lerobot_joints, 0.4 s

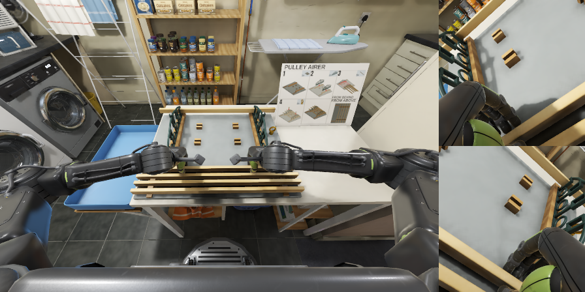R joints 71 46 -90 130 35 -84 85, 410 -129 45, -3 0 -100, 100 2 -3, 15, tips 15 33 124, 21 63 125, 4 63 126, -13 64 121, -28 66 110. L joints 58 47 -76 131 32 -90 79, 407 142 46, -3 0 -100, -100 -1 3, 16, tips 15 -32 124, 21 -63 125, 4 -63 125, -13 -64 121, -27 -66 109. Torso joints 401. Base. Head 0 50. Camera 100 0 546, 64 0 -77, 0 -100 0
{"right_j1.pos": 70.5, "right_j2.pos": 46.2, "right_j3.pos": -90.0, "right_j4.pos": 129.8, "right_j5.pos": 35.5, "right_j6.pos": -84.2, "right_j7.pos": 85.5, "right_grip.pos": 15, "right_thumb_x.pos": 15.0, "right_thumb_y.pos": 33.3, "right_thumb_z.pos": 123.8, "right_index_x.pos": 20.6, "right_index_y.pos": 63.0, "right_index_z.pos": 125.3, "right_middle_x.pos": 4.3, "right_middle_y.pos": 63.2, "right_middle_z.pos": 125.5, "right_ring_x.pos": -12.6, "right_ring_y.pos": 63.8, "right_ring_z.pos": 121.4, "right_little_x.pos": -27.8, "right_little_y.pos": 66.4, "right_little_z.pos": 109.7, "left_j1.pos": 58.3, "left_j2.pos": 47.3, "left_j3.pos": -76.4, "left_j4.pos": 131.0, "left_j5.pos": 32.4, "left_j6.pos": -89.6, "left_j7.pos": 79.0, "left_grip.pos": 17, "left_thumb_x.pos": 14.9, "left_thumb_y.pos": -32.3, "left_thumb_z.pos": 124.3, "left_index_x.pos": 21.1, "left_index_y.pos": -63.3, "left_index_z.pos": 125.3, "left_middle_x.pos": 3.7, "left_middle_y.pos": -63.2, "left_middle_z.pos": 125.3, "left_ring_x.pos": -12.8, "left_ring_y.pos": -64.0, "left_ring_z.pos": 121.2, "left_little_x.pos": -27.2, "left_little_y.pos": -65.6, "left_little_z.pos": 109.2, "t1.pos": 401.0, "forward.pos": 0.0, "left.pos": 0.0, "turn_left.pos": 0.0, "pan.pos": 0.0, "tilt.pos": 49.9}

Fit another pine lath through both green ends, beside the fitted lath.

{"right_j1.pos": 70.4, "right_j2.pos": 46.2, "right_j3.pos": -90.1, "right_j4.pos": 129.9, "right_j5.pos": 35.3, "right_j6.pos": -84.3, "right_j7.pos": 85.6, "right_grip.pos": 7, "right_thumb_x.pos": 15.0, "right_thumb_y.pos": 36.4, "right_thumb_z.pos": 124.7, "right_index_x.pos": 20.6, "right_index_y.pos": 58.0, "right_index_z.pos": 125.3, "right_middle_x.pos": 4.3, "right_middle_y.pos": 56.3, "right_middle_z.pos": 125.6, "right_ring_x.pos": -12.6, "right_ring_y.pos": 57.8, "right_ring_z.pos": 121.5, "right_little_x.pos": -27.9, "right_little_y.pos": 58.2, "right_little_z.pos": 108.7, "left_j1.pos": 58.1, "left_j2.pos": 47.4, "left_j3.pos": -76.5, "left_j4.pos": 131.2, "left_j5.pos": 32.1, "left_j6.pos": -89.5, "left_j7.pos": 79.2, "left_grip.pos": 7, "left_thumb_x.pos": 14.9, "left_thumb_y.pos": -36.3, "left_thumb_z.pos": 124.3, "left_index_x.pos": 21.1, "left_index_y.pos": -58.3, "left_index_z.pos": 125.3, "left_middle_x.pos": 3.7, "left_middle_y.pos": -58.2, "left_middle_z.pos": 125.3, "left_ring_x.pos": -12.8, "left_ring_y.pos": -60.0, "left_ring_z.pos": 121.2, "left_little_x.pos": -27.3, "left_little_y.pos": -59.7, "left_little_z.pos": 109.3, "t1.pos": 400.9, "forward.pos": -0.1, "left.pos": 0.0, "turn_left.pos": 0.0, "pan.pos": 0.0, "tilt.pos": 49.9}
